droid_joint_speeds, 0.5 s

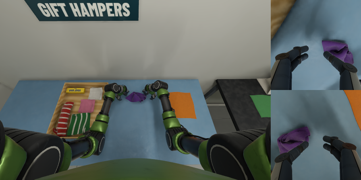R joints -6 7 81 33 -65 121, 544 -117 102, 0 0 -100, -54 -84 1, 37, tips 0 -28 145, 12 27 147, -12 26 147. L joints -8 5 84 30 -60 126, 538 107 103, 4 1 -100, 60 -80 1, 39, tips 0 29 146, 12 -27 147, -12 -27 147. Torso joints 801. Base. Head 0 60. Camera 100 0 989, 49 0 -87, 0 -100 0

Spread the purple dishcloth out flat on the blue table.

[-0.14, 0.07, -0.17, -0.18, 0.33, 0.41, 0.72, 0.000, 0.002, 0.000, 0.000, 0.000, 0.000, 0.000, 0.000, 0.000, -0.19, 0.11, -0.28, -0.23, 0.33, 0.49, 0.70, 0.000, 0.000, 0.000, 0.000, 0.000, 0.000, 0.000, 0.000, 0.000, 0.000, 0.000, 0.000, 0.000, 0.00, 0.00]
